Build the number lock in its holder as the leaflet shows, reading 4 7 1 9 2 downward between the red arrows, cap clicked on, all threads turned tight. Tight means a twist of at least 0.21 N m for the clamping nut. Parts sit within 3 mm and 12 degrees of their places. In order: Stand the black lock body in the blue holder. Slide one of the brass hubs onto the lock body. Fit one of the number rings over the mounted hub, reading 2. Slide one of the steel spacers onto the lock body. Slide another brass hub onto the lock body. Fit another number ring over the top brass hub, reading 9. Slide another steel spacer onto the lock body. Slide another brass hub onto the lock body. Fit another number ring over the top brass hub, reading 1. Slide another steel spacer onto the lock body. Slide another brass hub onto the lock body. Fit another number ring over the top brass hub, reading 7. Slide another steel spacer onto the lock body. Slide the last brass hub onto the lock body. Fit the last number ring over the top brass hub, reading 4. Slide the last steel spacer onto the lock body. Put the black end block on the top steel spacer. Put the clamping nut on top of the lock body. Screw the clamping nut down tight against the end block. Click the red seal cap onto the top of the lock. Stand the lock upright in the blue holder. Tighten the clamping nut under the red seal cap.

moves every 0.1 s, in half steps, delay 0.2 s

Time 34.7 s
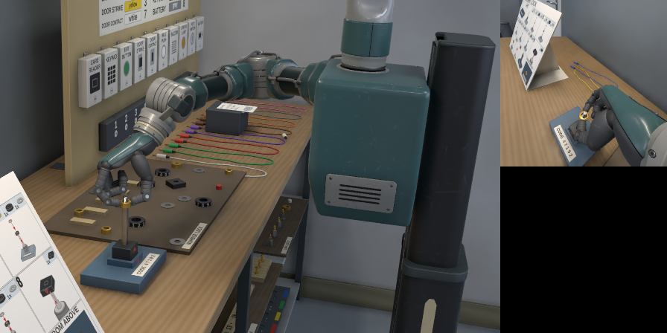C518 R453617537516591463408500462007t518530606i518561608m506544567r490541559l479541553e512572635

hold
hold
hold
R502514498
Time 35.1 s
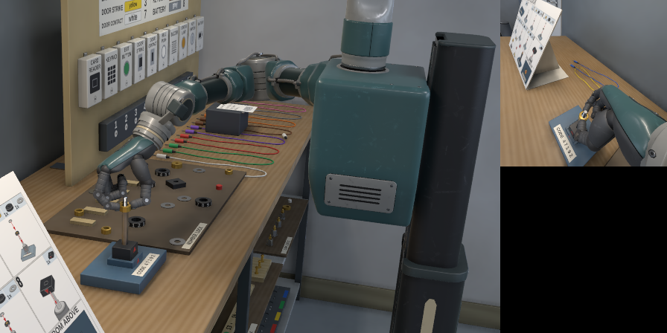C518 R453618537515591462408500462007t518530606i518561608m506544567r490541559l479541553e512573635

R502530498e504510500
R502550498e502518496
R502560496e502524496
R502558496
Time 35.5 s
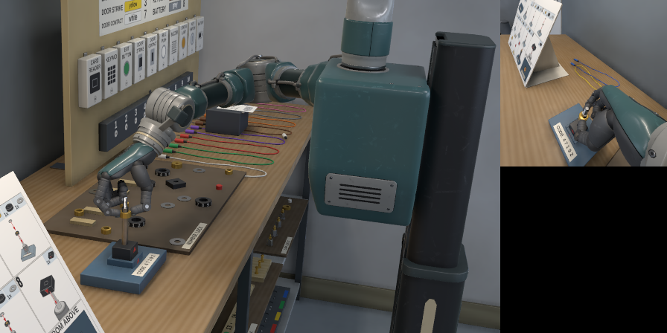C518 R453624537515591463408500462007t518530606i518561608m506544567r490541559l479541553e512575634

R502544498
R502528498
R502518498
hold
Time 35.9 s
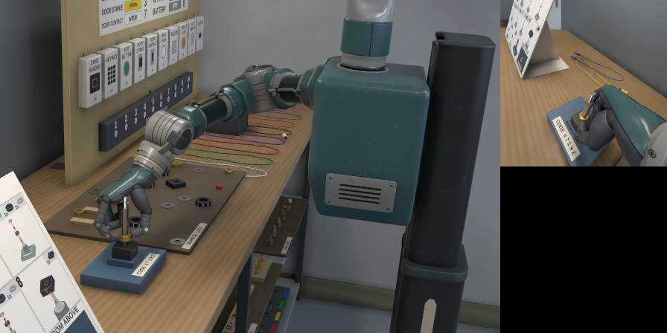C518 R453634537516591463408500462007t518530606i518561608m506544567r490541559l479541553e512579634

hold
R502502498
hold
Ri500498499
Rt500500499i500499500
R500500496t500499500i500501500
Rt500498500
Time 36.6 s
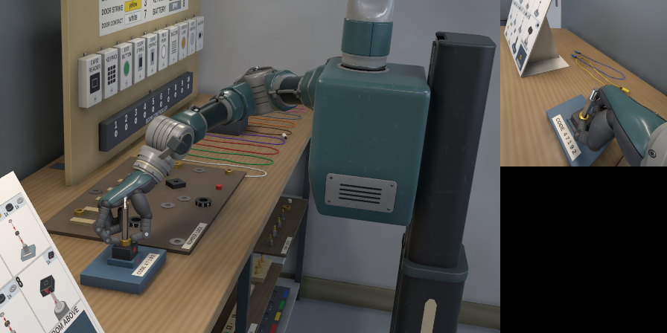C518 R453635537515591463408500462007t518530606i518561608m506544567r490541559l479541553e513580634

Rt500498501i500502500
R502500498t500497501i500503500
Rt499493502i499507500m500500501r500500501l500500501
Rt498487501i498512500m500500504r500500502
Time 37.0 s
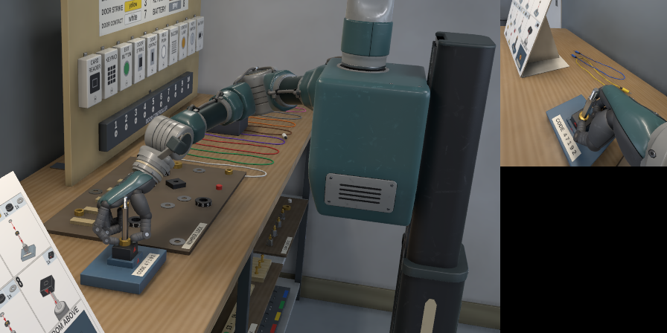C518 R453635536516591463408500462010t518528606i518563608m506544567r490541559l479541553e512580633

Rt496485503i498513500m500500505l500499502
Rt496484502m500500505r500500502
Rt496488502r500500502l500500502
Rt496491501m500500502r500500502l500500502
